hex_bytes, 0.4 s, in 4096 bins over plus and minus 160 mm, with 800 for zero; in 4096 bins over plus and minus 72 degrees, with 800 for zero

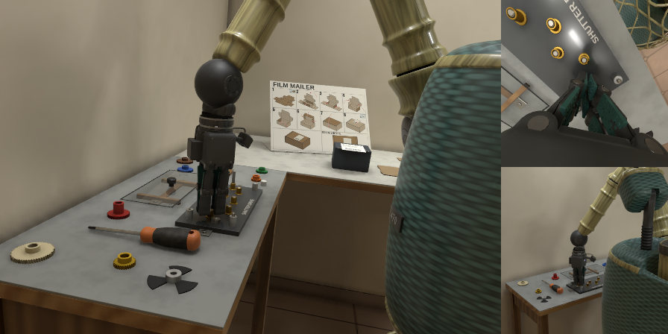R -54 257 677, 0 100 1, 39 1 -92, 5. Base. Camera 293, 2 25 97, 100 -9 0

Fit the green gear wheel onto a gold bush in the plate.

7FB809805800800800D31800800800
